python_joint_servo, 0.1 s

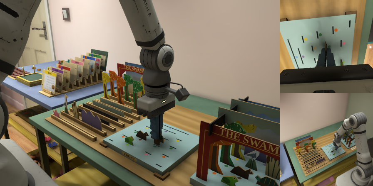R joints 3 28 125 -1 27 86, 485 -24 64, 1 0 -100, -100 -3 -1, 3. Torso joints 475. Base. Camera 21 -421 411, 67 66 -34, 70 -71 -1
arm.servo_j([0.054, 0.491, 2.177, -0.009, 0.465, 1.496])
arm.gripper.move(0.003)
torso.move(0.475)
base.move(0.000, 0.000, 0.000)

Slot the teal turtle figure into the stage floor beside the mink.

arm.servo_j([0.054, 0.500, 2.181, -0.009, 0.453, 1.496])
arm.gripper.move(0.000)
